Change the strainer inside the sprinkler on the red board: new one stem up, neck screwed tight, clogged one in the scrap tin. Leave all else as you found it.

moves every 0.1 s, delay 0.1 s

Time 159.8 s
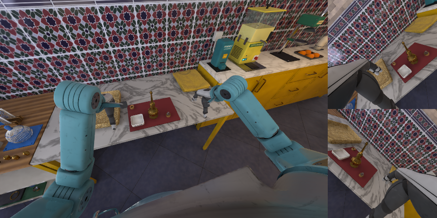C549 R546610349500600500470500595096t515488623i521606624m504606625e598594279 L448594322500600500530500405096t515512623i521394624m504394625e436600256

hold
B503496500
B511486498
B520474496
B528465495
B532460495
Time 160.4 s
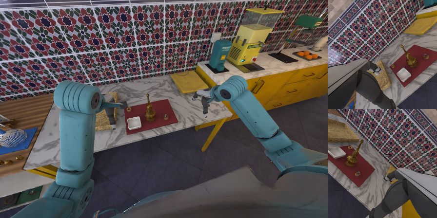C549 R546610350500600500470500595096t515488623i521606624m504606625e597594278 L448594322500600500530500405096t515512623i521394624m504394625e435600254

B532460495
B527466496
B519476497
B509488499
hold
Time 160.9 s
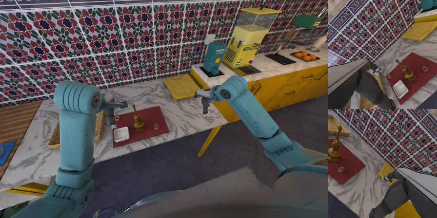C549 R545611349500600500470500595096t515488623i521606624m504606625e597594277 L448594322500600499530500405096t515512623i521394624m504394625e435600254

hold
hold
hold
hold
hold
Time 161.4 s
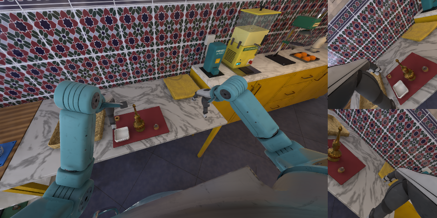C549 R546611349500600500470500595096t515488623i521606624m504606625e598594279 L448594322500600500530500405096t515512623i521394624m504394625e436600255

hold
R493498500500502502500t500501500i500499500m500499500 L499501503501500497500
R485496501500504505500t500502501i500498501m500497500 L498503506502499493500e494502497
R476494501501506508500t500506502i500495502m500496500 L497504508504499490500e489502494
R469492501501508510500t500504501i500496501m500498500 L496505511505499487500t500499500i500501500e487503492
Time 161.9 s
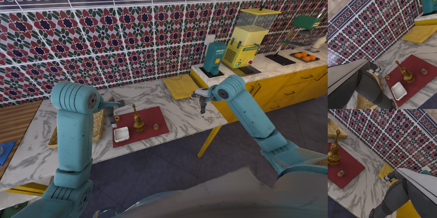C549 R541609349495600500474498596096t515490624i521604625m504604625e596595280 L448595324506600502531500405096t515512623i521394624m504394625e435600255

R465491501501510512500t500504501 L496506513506499485500m500501500e487504491
R462491502501511514500t500509502i500496501m500498501 L496507514506499484500t500499500i500501500e486505489
R461490502501511514500t500502500i500502499m500495500 L496507514506499483500e486505488
R461490501501511513500t500502499 L496507514506499483500m500501500e487504488
R461490501501511513500m500496500 L496507514507499483500e488504487
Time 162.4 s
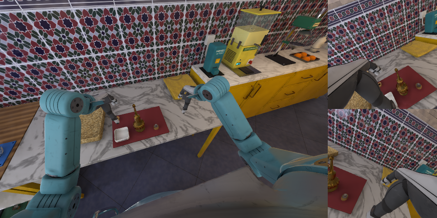C549 R521604350472596505493493600084t515498625i521595627m504599626e581602282 L447598331534593512533501406096t515511623i521396624m504395625e428602250

R460491502501511514500t500502499i500501498m500495500 L496507514507499483500e488504487
R460491501501511514500t500503500i500498498m500495500 L497508514507499483500e488503488
R461491501501511514500t500505501i500502500m500499500e471504500 L496508514506498483500m500501500e489502489
R461490501501511513500t500519500i500496501m500494499e480499505 L496508514506498483500e490502489
R461491501501510513500t500504500i500496499m500495500e484496508 L497508515507499483500t500499501i500501501e490501491
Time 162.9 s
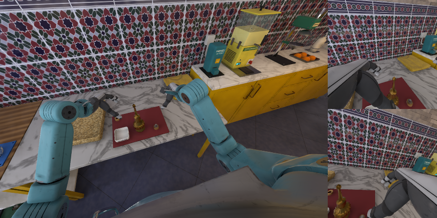C549 R499599352451586514516493598078t515502625i521597627m504594625e563606282 L446601340560576523535501406096t515511623i521396624m504396625e421604244

R460491501501510514500t500500499i500496498m500495500e484495509 L497508515507499483500e491501492
R461492501501511514500t500497499i500500497m500495500e484495510 L497508514506499483500m500501500e493500494
R464492501501510512500i500495499e485493511 L496509514506498484500e499501496
R468492501501509511500t500508500i500497500m500497500e487492511 L497509514506498484500e505502499
R475494500501507509500t500502500e491492511 L498508513506499485500e502501500
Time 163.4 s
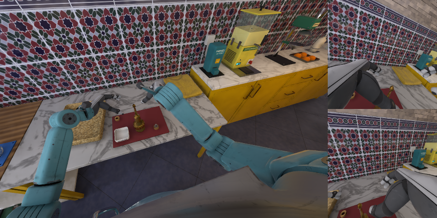C549 R478594352436573526535497593063t515508624i521588625m504585625e554603288 L445605348580551532537501407096t515510624i521397625m504397625e418604241

R482496500501505507500t500503500i500498500e495494509 L498507512505499486500e498499502
R491498501t500498500i500497500e498496505 L498505509504499489500e499499502
L499504507503499493500
L500502504502499496500
hold
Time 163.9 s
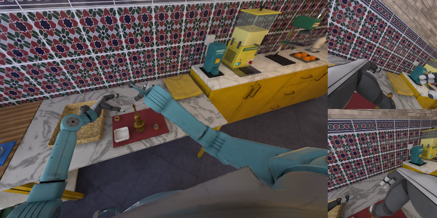C549 R471592353432567531541500591059t515510624i521585625m504585625e550600291 L445607353588531536538500408096t515510624i521397625m504397625e418604242

hold
hold
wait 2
R500503500e504500505 L500504500e499503500
R500509500e508501511 L500509500e499508500
R500514500e510505514 L500514500e499515500
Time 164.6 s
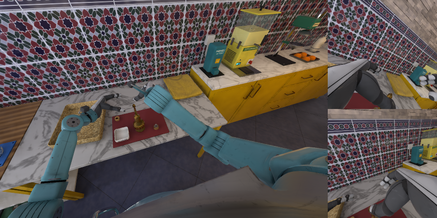C549 R471592353432567531541500591060t515510624i521585625m504585625e551600292 L444607353588531537539500408096t515510624i521397625m504397625e419604242

R500519500e509511513 L500519500e499520500
R500524500e505518508 L500524500e499522500
R500527500e502522502 L500527500499500500500e499523500
R500525501e501523501 L500525500e499523500
R500522501499500500500e499523501 L500522500e499523500
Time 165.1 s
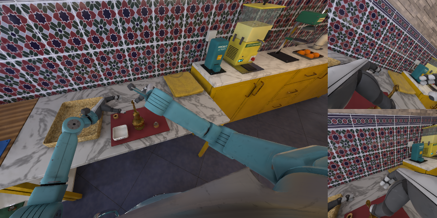C549 R472594351432567531541500591060t515510624i521585625m504585625e556598295 L445609351588531537539500408096t515510624i521397625m504397625e419604240

R500521500e499523502 L500521500e499522500
R500520500e499522502 L499520500e498522500
R500520500e500522502 L500520500e498522500
R500521500e500522502 L500521501e499522500
R500520500e500522502 L500520500e499522500
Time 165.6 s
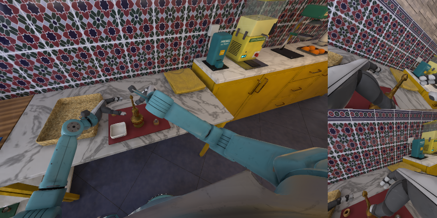C549 R473594349432567530541501591060t515510624i521585625m504585625e556598293 L446609349588531537539499408096t515510624i521397625m504397625e419605237

R500520500e499522502 L500520500e498522500
R500519500e499522503 L500520500e498522500
R500520500e499522503 L500520500e498522501
R500521501e499523502 L500520500e498522500
R500520500e499523503 L500520500e498522500
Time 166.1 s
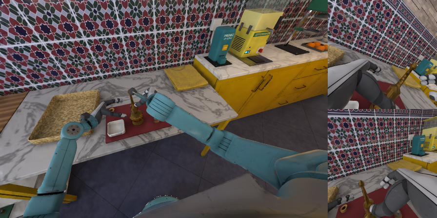C549 R474594345432567530541501591060t515510624i521585625m504585625e557599291 L447609346588531537539499408096t515510624i521397625m504397625e419606234

R500520500e499523503 L500521500e497523500
R500520500e499523503 L500520500e497523500
R500520500e499523503 L500519500e497523500
R500517499e498522504 L500516500e497522501
R500512499e497520506 L500512500e496521501
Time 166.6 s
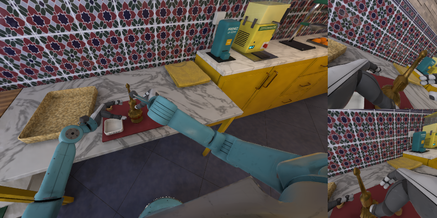C549 R475594342432567530541501591060t515510624i521585625m504585625e557600289 L448608342588531537539499408096t515510624i521397625m504397625e419607231

R500506500501500500500e498512505 L500506500501500500500e496513501
hold
hold
hold
hold
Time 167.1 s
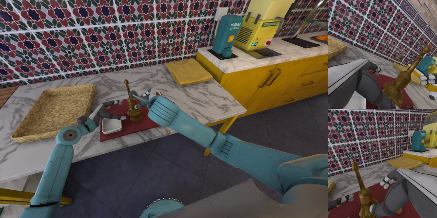C549 R476591340432567531541500591060t515510624i521585625m504585625e557600289 L449606340588531537539500408096t515510624i521397625m504397625e418607229

L500501500
R497502501t500502500 L503502501t500499500m500501500
R492504504t500506500i500497500m500498500 L509506504
R487506506t500501500i501500500m499500500 L516510508i500501500
R485508507t500507500i500495500m500497500 L522513510
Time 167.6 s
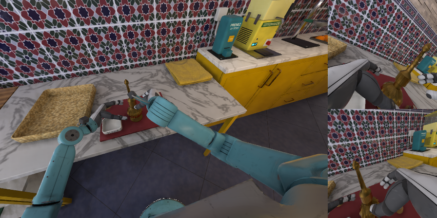C549 R474592340432567531541500591057t515512624i521584625m504584625e556600289 L450607341588531537539500408096t515509624i521397625m504397625e419607229

R484508508t499500500i500498500m500498500 L522513510m500501500e507499509
R484508508t500503500i500498500 L519511508e498496508
R485507507t500509499i500494499m500496499 L512508506t500493500i500506500m500505500e496496506
R486507507t500499500i500499500m500499500 L506505503t500487500i500511500m500510500
R489506506m500498500 L502503501t500487500i500512500m500512500
